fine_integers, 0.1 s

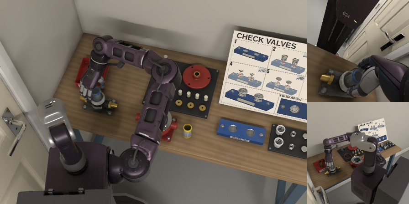R 425 -6 93, 0 0 -100, -78 63 0, 53, tips 12 6 105, 18 72 105, 3 73 105, -11 73 102, -23 75 92. Base. Camera -413 -265 1425, 51 3 -86, -2 -100 -4
42484,-551,9319,-13573,28315,68,5339,1250,636,10452,1750,7215,10546,348,7256,10542,-1072,7268,10227,-2295,7451,9186,0,0,0

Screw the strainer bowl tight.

42480,-476,9373,-13328,28436,90,3049,1250,1836,10452,1750,6115,10546,348,6056,10542,-1072,6068,10227,-2295,6351,9186,3,5,0
